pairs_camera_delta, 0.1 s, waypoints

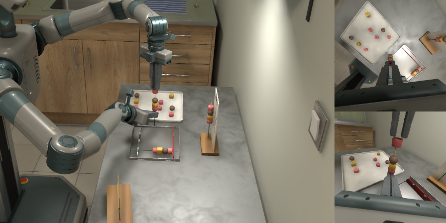R -54 12 1810, 54 2 84, 79 34 -52, 2. L -49 -106 1741, -3 86 52, 79 34 -51, 11. Base. Camera 1005, 3 -86 -51

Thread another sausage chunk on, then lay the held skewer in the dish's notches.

R: position x=+0 y=+3 z=+1 rotation rx=-0.2 ry=+0.5 rz=+0.8 grip=-2 | L: position x=+0 y=+10 z=+6 rotation rx=-0.1 ry=+0.5 rz=+0.3 grip=-2 | base forward=+0 left=+1 turn_left=+0.0
